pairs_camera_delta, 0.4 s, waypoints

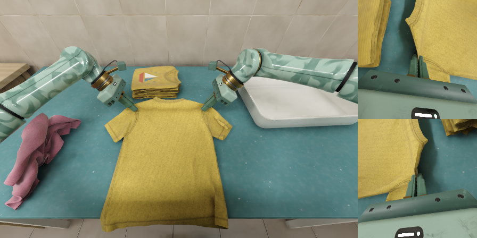R 99 -47 537, -56 57 60, 1 -72 70, 3. L -171 -45 534, 56 57 60, 1 72 -69, 3. Base. Head 0 49. Camera 418, 0 -66 -75

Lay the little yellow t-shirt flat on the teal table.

R: position x=-1 y=-4 z=+16 rotation rx=+4.5 ry=+3.0 rz=-2.7 grip=+3 | L: position x=+0 y=-5 z=+15 rotation rx=+4.5 ry=-2.6 rz=+2.5 grip=-2 | base forward=+0 left=+0 turn_left=+0.0 | head pan=-0.1 tilt=+0.0
